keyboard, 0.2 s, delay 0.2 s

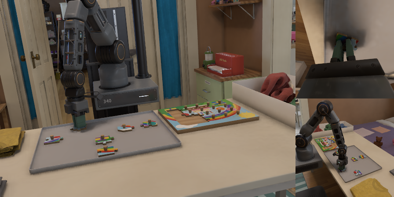R -316 401 1173, -1 100 0, 65 0 -76, 11. Base. Camera 424, -2 26 96, 100 9 0

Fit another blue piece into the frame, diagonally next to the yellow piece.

> d26 r20 e9 x11
